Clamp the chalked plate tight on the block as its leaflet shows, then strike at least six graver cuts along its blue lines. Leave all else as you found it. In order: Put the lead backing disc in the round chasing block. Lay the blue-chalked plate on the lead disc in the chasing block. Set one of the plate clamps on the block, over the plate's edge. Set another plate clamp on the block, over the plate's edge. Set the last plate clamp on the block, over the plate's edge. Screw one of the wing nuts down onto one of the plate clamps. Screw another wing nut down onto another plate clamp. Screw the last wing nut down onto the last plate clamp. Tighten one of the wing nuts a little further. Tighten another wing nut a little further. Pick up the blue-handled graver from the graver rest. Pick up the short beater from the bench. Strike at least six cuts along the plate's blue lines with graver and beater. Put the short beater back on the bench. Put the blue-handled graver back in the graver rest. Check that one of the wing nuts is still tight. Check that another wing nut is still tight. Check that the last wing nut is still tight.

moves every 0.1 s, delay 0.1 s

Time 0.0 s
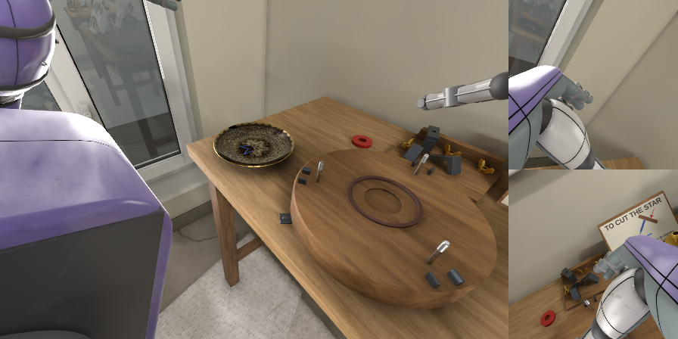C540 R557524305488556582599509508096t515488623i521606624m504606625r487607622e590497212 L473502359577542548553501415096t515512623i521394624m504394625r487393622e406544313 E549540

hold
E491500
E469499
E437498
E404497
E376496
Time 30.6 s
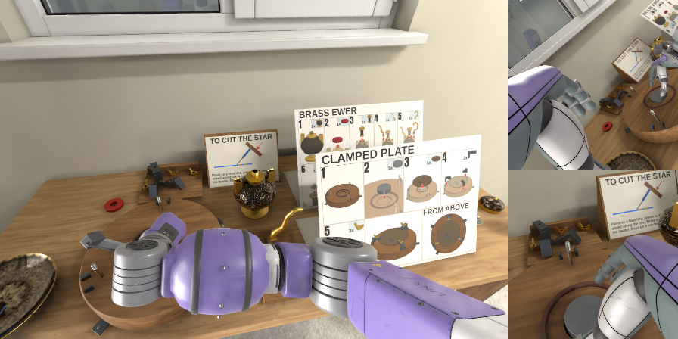C538 R441611329447580527540495592049t515503624i515591625m506543574r490540566e531582293 L377556262512592538462540417078t515500624i521407625m504406625r488406622e392576190 E485538

R509492486506493494500e509495506 L526497512508516502500
R512497483506493493500e512497505 L527497513508516501500
R513500480507492493500e512499503 L527497513508516501500
R513502479507492493500e512500502 L526498513508516502500
R514502479506492493500 L526498513508516502500
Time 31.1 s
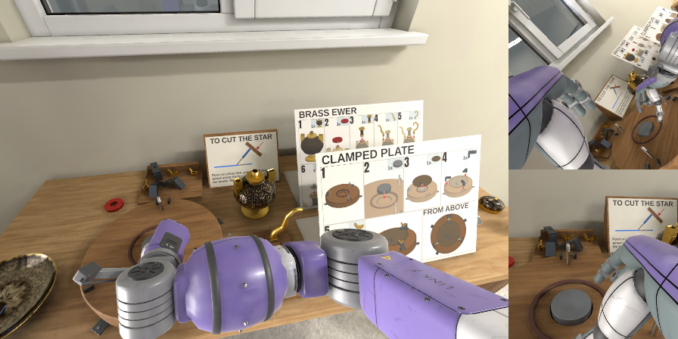C538 R447608320453583530525480595049t515503624i515591625m506543574r490540566e536580296 L392555269522586546439549438078t515500624i521407625m504406625r488406622e393579195 E485538

R514502479506492492500 L526498513508516501500
R513502479507492492500 L526498513508516501500
R513502479507492493500e508498502 L526498513508516502500
R513502479506492493500e507497503 L527498513508516502500
R514502480506493492500e506498502 L526498513508516501500
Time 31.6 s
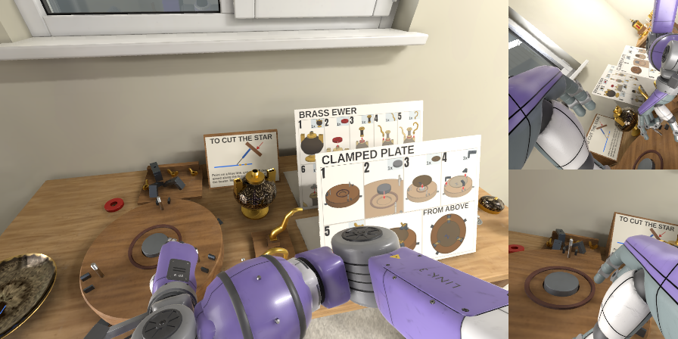C538 R454609309460585535507465594049t515503624i515591625m506543574r490540566e541580297 L407553276533580550422553467078t515500624i521407625m504406625r488406622e392580202 E485538

R514501479507492492500e505499501 L526498514508516501500
R513501479507492493500e505498501 L525497513508516502500
R513501479506492493500e503498501 L526497513508516502500
R513501479506492493500 L527498514508516501500
R513501480506493493500 L526498514508516501500
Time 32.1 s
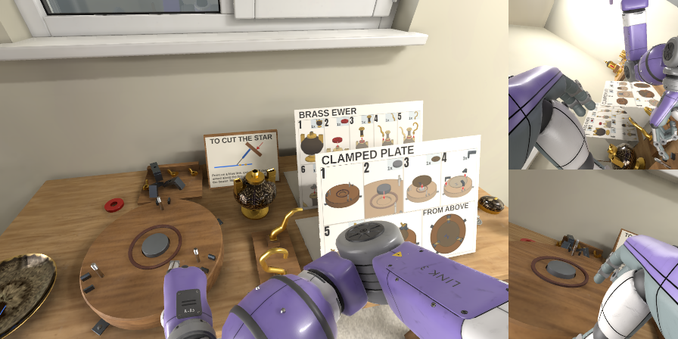C538 R462610297466585540488454588049t515503624i515591625m506543574r490540566e544579297 L422552284546574549415553501078t515500624i521407625m504406625r488406622e391580213 E485538

R512500482506493493500e506508494 L525497514508515502500
R510500483505494494500e509513490 L524497513508514502500
R510500485505495495500e509513489 L523498512507514501500
R509500487504495495500e508509491 L519498510506512501500
R507500489503496496500e507507494 L514498508504509501500
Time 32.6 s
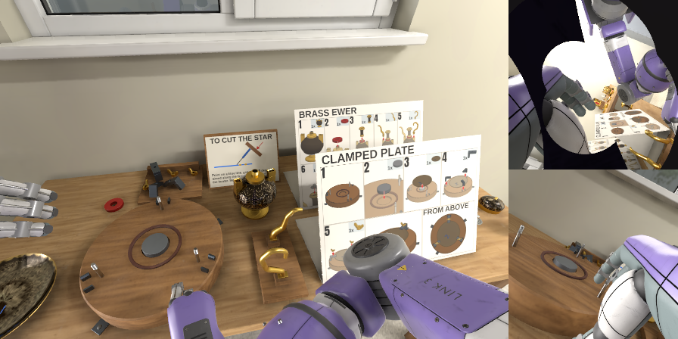C538 R469610288471584545473447580049t515503624i515591625m506543574r490540566e548583294 L435550290558569544418549531078t515500624i521407625m504406625r488406622e393579229 E485538

R504500493502497498500e504504496 L508498504502504500500
L503499501501501500500
R500500500500500500500
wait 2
B501501500
B502505501
